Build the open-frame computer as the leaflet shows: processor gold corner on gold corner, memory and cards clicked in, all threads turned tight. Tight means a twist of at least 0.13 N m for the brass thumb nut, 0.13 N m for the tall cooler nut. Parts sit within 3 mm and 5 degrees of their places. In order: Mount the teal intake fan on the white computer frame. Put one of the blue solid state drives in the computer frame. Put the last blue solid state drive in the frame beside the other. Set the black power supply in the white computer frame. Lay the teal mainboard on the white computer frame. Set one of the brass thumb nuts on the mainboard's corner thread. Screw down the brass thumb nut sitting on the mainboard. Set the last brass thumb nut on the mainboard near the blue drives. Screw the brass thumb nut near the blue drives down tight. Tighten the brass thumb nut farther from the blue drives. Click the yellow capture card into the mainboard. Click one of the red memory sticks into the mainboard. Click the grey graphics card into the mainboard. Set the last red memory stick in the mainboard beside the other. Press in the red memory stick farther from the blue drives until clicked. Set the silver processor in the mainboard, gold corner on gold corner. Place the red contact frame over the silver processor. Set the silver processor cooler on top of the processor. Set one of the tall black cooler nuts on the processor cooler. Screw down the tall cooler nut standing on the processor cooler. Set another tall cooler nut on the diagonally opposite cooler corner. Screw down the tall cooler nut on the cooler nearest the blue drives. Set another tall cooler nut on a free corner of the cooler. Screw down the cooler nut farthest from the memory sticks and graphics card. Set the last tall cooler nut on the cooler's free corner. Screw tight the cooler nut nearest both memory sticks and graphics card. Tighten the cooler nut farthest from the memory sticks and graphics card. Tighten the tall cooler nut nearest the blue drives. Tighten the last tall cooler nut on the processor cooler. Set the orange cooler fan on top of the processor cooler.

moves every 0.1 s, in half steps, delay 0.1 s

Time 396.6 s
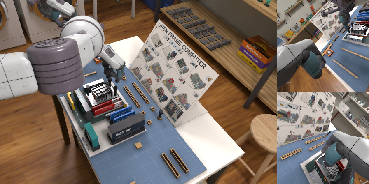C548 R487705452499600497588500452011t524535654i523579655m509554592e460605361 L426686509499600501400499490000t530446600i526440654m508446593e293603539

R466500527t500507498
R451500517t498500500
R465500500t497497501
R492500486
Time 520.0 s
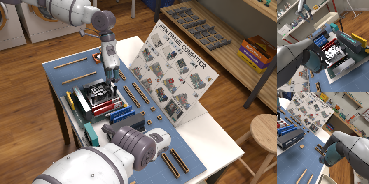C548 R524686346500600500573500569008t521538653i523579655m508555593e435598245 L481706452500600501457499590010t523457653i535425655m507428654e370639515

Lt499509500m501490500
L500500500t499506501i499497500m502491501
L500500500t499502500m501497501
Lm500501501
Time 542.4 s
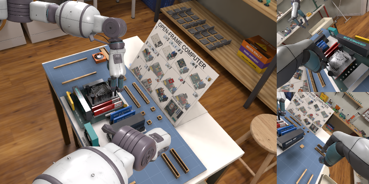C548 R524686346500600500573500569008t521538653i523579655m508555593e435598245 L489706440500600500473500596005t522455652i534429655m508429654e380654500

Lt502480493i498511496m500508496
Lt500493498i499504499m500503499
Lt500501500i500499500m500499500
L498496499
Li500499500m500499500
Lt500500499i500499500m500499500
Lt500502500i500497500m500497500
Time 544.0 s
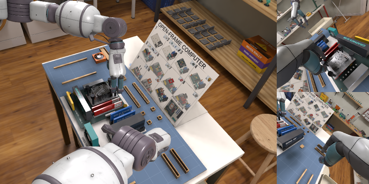C548 R524686346500600500573500569008t521538653i523579655m508555593e435598245 L488706439500600500473500596024t522464653i533420655m509420654e381654500

L499494498
L499494498
L500496500500496500500
L500498500500484500500e487494514
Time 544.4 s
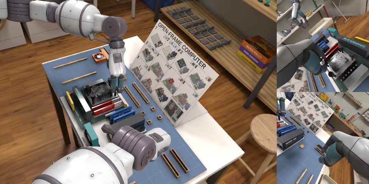C548 R524686346500600500573500569008t521538653i523579655m508555593e435598245 L488704439500600500473500596024t522464653i533420655m509420654e381653500

L500500500500468500500
L500500500500446500500
L498504501500430500500
L498504499499422498500e452526529
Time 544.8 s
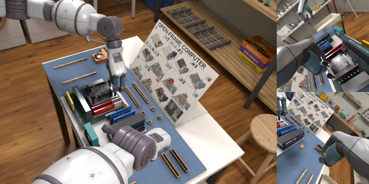C548 R524686346500600500573500569008t521538653i523579655m508555593e435598245 L489704439499600501446499584024t522464653i533420655m509420654e374653506

L497502497499420496500e456562505
L497504497499428498500e464586483
L500502500499444498500e477568480
L500502500499462498500
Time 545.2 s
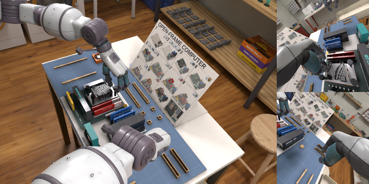C548 R524686346500600500573500569008t521538653i523579655m508555593e435598245 L488705439499600499410500544024t522464653i533420655m509420654e367666505

hold
L500502500502496499500
hold
L500500500
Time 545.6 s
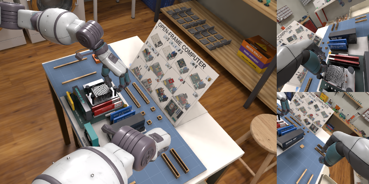C548 R524686346500600500573500569008t521538653i523579655m508555593e435598245 L488705439500600499406500533024t522464653i533420655m509420654e367668504

L500500500t500497500i500504499m500502500
L499504502502500501500t500496500i500506499m500504500
L499506502t500496500i500505500m500504500
Lt500496500i500504500m500504500
L500502500t500497500i500498500m500504500
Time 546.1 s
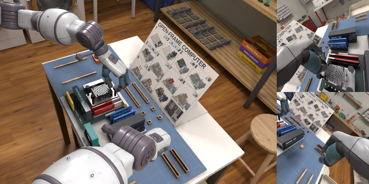C548 R524686346500600500573500569008t521538653i523579655m508555593e435598245 L488705439499600501406499533016t522461653i533425655m509423654e367668504

Lt500497500m500504500
Lt499497500m500505500
Lt499496500m500499500
hold
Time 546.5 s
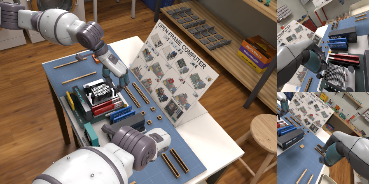C548 R524686346500600500573500569008t521538653i523579655m508555593e435598245 L488706439499600501406499533012t522457653i533423654m509427655e367668504

Lt500497499i500501500m499503499
Lt502488496i499506499m499509497
Lt502485495i499508498m499511496
L500500500500508500500t501488496i499505498m500508497
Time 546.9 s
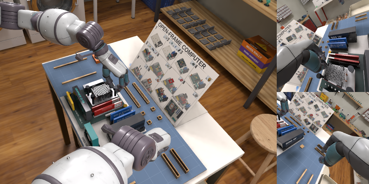C548 R524686346500600500573500569008t521538653i523579655m508555593e435598245 L488706439499600501406499533008t522455653i533424654m509429654e367668504

L500498500500524500500t501486495i499506498
L500498500500536500500t501483494i499507498m500507497
L502498499500538500500
L501498498500538500500t501481493i499509497m499509496
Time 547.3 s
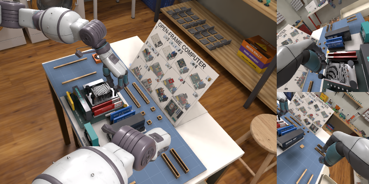C548 R524686346500600500573500569008t521538653i523579655m508555593e435598245 L488706440500600501414499550007t522454652i533425654m509430654e367666505

L499498498500538500500t502478491i498510496m499510495
L499498498498536501500t502475490i498511496m499511495
L499498498499534502500
L501498498501534502500t502475490i498513496
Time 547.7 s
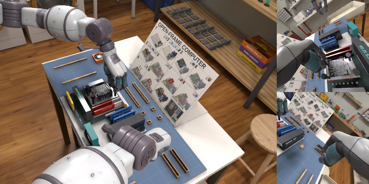C548 R524686346500600500573500569008t521538653i523579655m508555593e435598245 L488706440500600501432499574005t522453652i534425654m508431653e371664503

L499498498500532500500
L499498498500526500500
L499498496501518502500e515488494
L499498496501512502500
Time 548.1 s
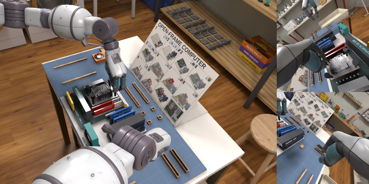C548 R524686346500600500573500569008t521538653i523579655m508555593e435598245 L489706440500600501448499585004t522453652i534425654m508432653e374663501

L499498496501510502500
L497498497500510500500
L497498497500510500500
L498498499500512500500
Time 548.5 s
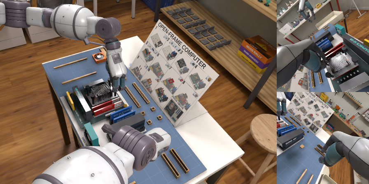C548 R525686346500600500573500569008t521538653i523579655m508555593e435598245 L489706440500600501454499589004t522453652i534425654m508432653e375662500

L498498499501518502500
L499498496501524502500
L499498496501526502500
L497498497500520500500
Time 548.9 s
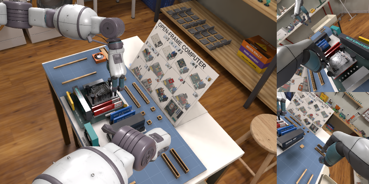C548 R525686346500600500573500569008t521538653i523579655m508555593e435598245 L489706440500600501469499595004t522453652i534425654m508432653e379661497

hold
hold
L498498499500500500500
hold
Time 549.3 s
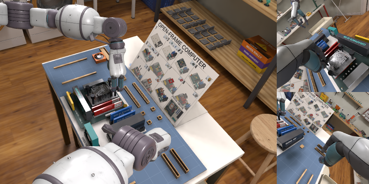C548 R525686346500600500573500569008t521538653i523579655m508555593e435598245 L489706440500600500473500596004t522453652i534425654m508432653e380661497

hold
hold
L500500500500500500500t501475490i497513495m500508497
hold
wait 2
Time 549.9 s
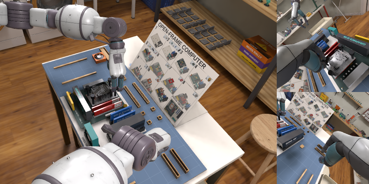C548 R524686346500600500573500569008t521538653i523579655m508555593e435598245 L489706440501600500473500596004t522453652i533425654m508432654e380661497

hold
L498498499t500487496i499507498m500504498
L497498497502500501500t499500500i500501500m500501500
L497498497t500501500i500499500m500499500
hold
Lt500500499i500499500m500498500
Li500499500m500498500
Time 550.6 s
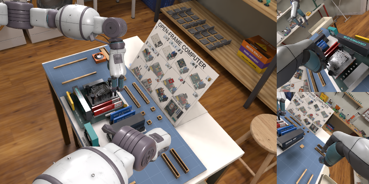C548 R525686346500600500573500569008t521538653i523579655m508555593e435598245 L489706440500600501473499596008t522456653i534423654m508431654e380661497

Lt500504500i500495500m500493500
Lt500508500i500492500m501488500
Lt500509500i500494500m501487500
Lt500505501i500498500m501493501
L500498500i500501500m500499501
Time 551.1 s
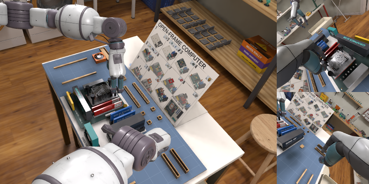C548 R524686346500600500573500569008t521538653i523579655m508555593e435598245 L489706440500600501473499596024t522463652i534416654m509420654e380661497

Li500503500m500502500
L500496500i500503500m500502500
L500494500
L501492498
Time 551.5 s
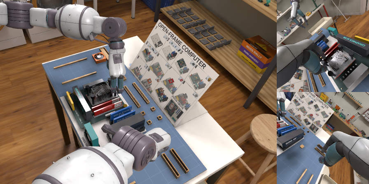C548 R524686346500600500573500569008t521538653i523579655m508555593e435598245 L488705440500600501473499596025t522464654i534419654m509419654e380661497

L501494498i500501500
L499496498500492500500
L500498500500476500500
L498502501500456500500
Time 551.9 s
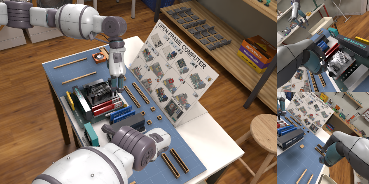C548 R524686346500600500573500569008t521538653i523579655m508555593e435598245 L489704439500600501469499595024t522464654i534420654m509419654e379661498

L498504501500432500500
L498504499500418500500e447546520
L498502499499412498500e450588485
L498504499499418496500e458598464
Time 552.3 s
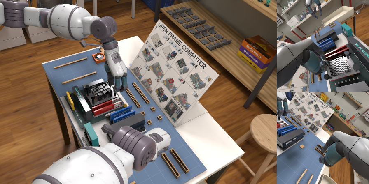C548 R524686346500600500573500569008t521538653i523579655m508555593e435598245 L488704439499600502432498574024t522464654i534420654m509419654e372665502

L499504498499438498500
L500500500501462498500
L500502500502482499500
hold
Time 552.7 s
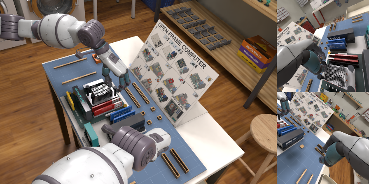C548 R524686346500600500573500569008t521538653i523579655m508555593e435598245 L488704439499600500407499536024t522464654i534420654m509419654e366679496

hold
hold
L500502500t500496500i500502500m500503500
L498506501501500498500t500494500i500504500m500505500
Li500504500m500505500
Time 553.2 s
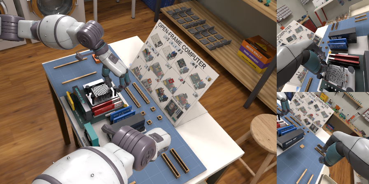C548 R524686346500600500573500569008t521538653i523579655m508555593e435598245 L488705439500600501406499533021t522463654i534421654m509421654e366679496

Lt500494500i500505500m500505500
Lt499495500i500505500m500505500
Lt499495500i500505500m500505500
Lt500499499i500501499m500501499
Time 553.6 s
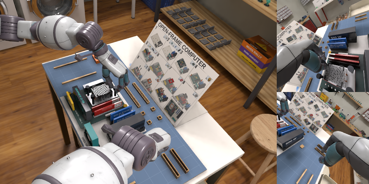C548 R524686346500600500573500569008t521538653i523579655m508555593e435598245 L488705439500600501406500533010t521457654i534426655m509426655e366679496

Lt501488496i499505498m500505497
Lt503478491i498509496m499510495
Lt504471488i497513495m499514493
Lm499513494
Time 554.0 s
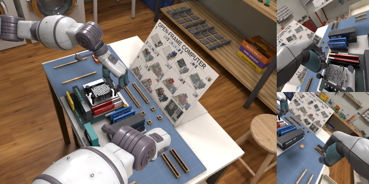C548 R524686346500600500573500569008t521538653i523579655m508555593e435598245 L488706439500600501406500533006t522454653i534427654m509428654e365680496

L502498499500504500500i497514495
L502498499500516500500t503474489
L502498499501532502500m499511495
L500498500501538502500
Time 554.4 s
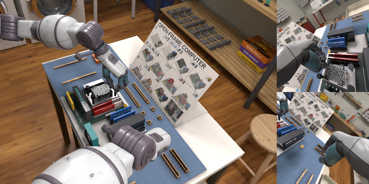C548 R524686346500600500573500569008t521538653i523579655m508555593e435598245 L488706440500600501410499544005t523454653i533427654m509429653e366678497

L500498500500538500500
L502498499500538500500
L502496499500538500500
L502496499498536501500
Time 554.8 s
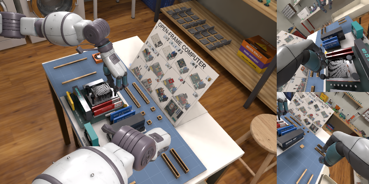C548 R524686346500600500573500569008t521538653i523579655m508555593e435598245 L488706440500600502424499565005t523454653i533426654m508430653e368676497

L500498500499534502500
L499496498501532502500t500474489m500508496
L499496498500532500500
L499496498500530500500
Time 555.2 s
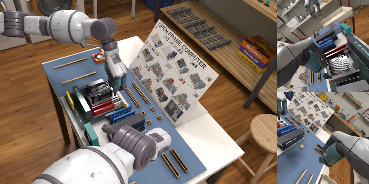C548 R525686346500600500573500569008t521538653i523579655m508555593e435598245 L489706440500600501445500583005t524453652i533426654m508431653e373673495

L499496498500530500500
L499496498501528502500
L499496498502526501500t499474489i498515494
L498496499502526499500
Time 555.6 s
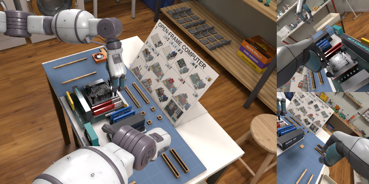C548 R525686346500600500573500569008t521538653i523579655m508555593e435598245 L489706440500600501463499593005t524453652i534426654m508431653e377670493

L498496499500524500500
L499496498501514502500
Lt497475490
L497496497500502500500
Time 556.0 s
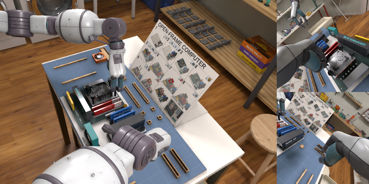C548 R525686346500600500573500569008t521538653i523579655m508555593e435598245 L489706440500600501473499596004t525453652i534427654m508431653e380669491

hold
hold
L499498498
hold
hold
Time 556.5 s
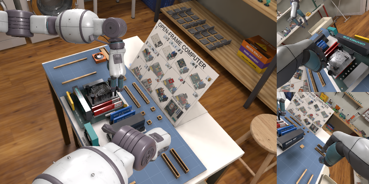C548 R524686346500600500573500569008t521538653i523579655m508555593e435598245 L489706440501600501474499596003t524453653i534427654m508431653e380669491

Lt495475490m500507497
Lt496479491i497512495m500506497
Lt498491497i499505499m500502499
L497496497t500501500i500499500m501500500
Lm500499500
Li500499500
L498498499t500499500i500499500m500499500
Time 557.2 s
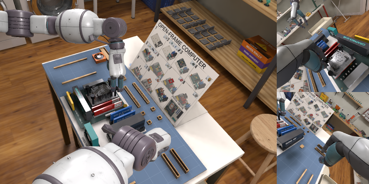C548 R525686346500600500573500568008t521538653i523579655m508555593e435598245 L489706440501600501474499597008t525456653i535426654m508429653e380669491

Lt500500499i500498500m500498499
Lt499506499i500494500m500493500
Lt498508499m501491500
Lt497508500i499496500m502491501
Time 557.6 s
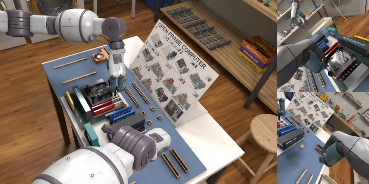C548 R524686346500600500573500568008t521538653i523579655m508555593e435598245 L489705439500600501474499597016t524459653i535422654m508424653e380669491

Lt498504501m501497501
L501498502t499501501
hold
L500496500
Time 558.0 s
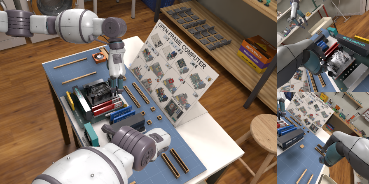C548 R524686346500600500573500569008t521538653i523579655m508555593e435598245 L489705440500600501474499596025t522465653i534420654m509419654e380669491

L499494498
L501492498
L501494498500498500500
L500498500500486500500
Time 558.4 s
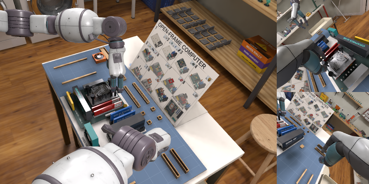C548 R524686346500600500573500569008t521538653i523579655m508555593e435598245 L489704439500600501474499596025t522465654i534420654m509420654e380668491

L498500501500472500500
L498502501500448500500
L500502500500424500500
L498504499499410498500
